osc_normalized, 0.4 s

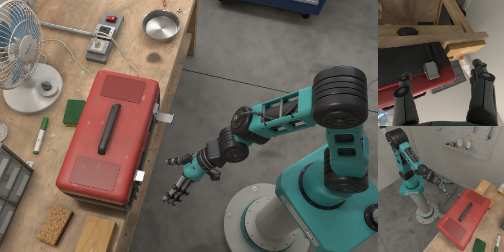R 460 -236 160, 75 -17 -64, 43 86 27, 106, tips 0 -64 122, 19 62 123, 0 62 123, -19 62 123. Camera 592 23 1152, -24 -34 -91, -85 52 3

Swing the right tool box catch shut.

[-0.468, -0.323, 0.028, 0.000, 0.000, 0.000, -1.00, 0.000, 0.000, 0.000, 0.000, 0.000, 0.000, 0.000, 0.000, 0.000, 0.000, 0.000, 0.000]
